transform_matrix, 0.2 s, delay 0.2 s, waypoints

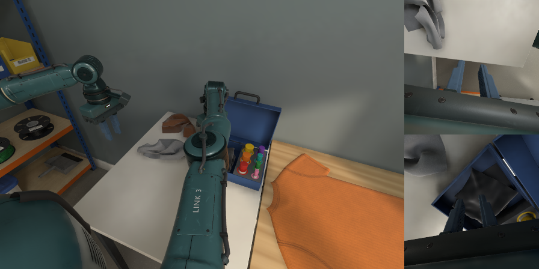R 642 -82 97, 0 0 -100, 85 -52 0, 26. L 444 191 185, 0 -9 -100, -99 11 -1, 26. Base. Camera 78 -235 605, 73 24 -64, 35 -93 5
right matrix: 0.519 0.855 -0.004 0.642 0.855 -0.519 -0.001 -0.082 -0.003 -0.003 -1.000 0.097; gripper: 0.026
left matrix: -0.106 -0.994 -0.004 0.444 -0.991 0.106 -0.086 0.191 0.086 -0.006 -0.996 0.185; gripper: 0.026
base: 0.000 0.000 0.000

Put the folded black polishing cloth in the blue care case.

right matrix: 0.538 0.843 0.027 0.644 0.842 -0.539 0.030 -0.084 0.040 0.007 -0.999 0.093
left matrix: -0.111 -0.994 -0.004 0.444 -0.990 0.111 -0.087 0.191 0.087 -0.005 -0.996 0.185
base: 0.000 0.001 -0.001
